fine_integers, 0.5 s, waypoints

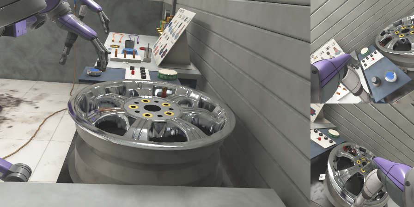R 420 -26 985, 0 0 -100, 100 0 0, 96, tips 15 -12 123, 21 106 124, 4 106 125, -13 107 122. L 392 351 1027, 0 0 -100, -100 0 0, 96, tips 15 12 123, 21 -106 124, 4 -106 125, -13 -107 122. Base. Camera 550 -833 1197, 11 92 -37, 99 -7 10
41960,-2617,98490,-22212,-22204,11,9600,1493,-1202,12307,2112,10563,12425,394,10631,12533,-1255,10666,12163,39151,35095,102737,-22213,22215,-1,9600,1502,1200,12308,2111,-10568,12423,395,-10622,12529,-1255,-10688,12155,0,0,0

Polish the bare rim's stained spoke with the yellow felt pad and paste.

41927,-2588,98498,-22215,-22208,9,9600,1492,-1200,12307,2113,10562,12425,393,10631,12533,-1256,10666,12164,39125,35119,102739,-22215,22216,-8,9600,1502,1200,12308,2111,-10568,12423,395,-10622,12529,-1255,-10688,12155,1099,-1244,175
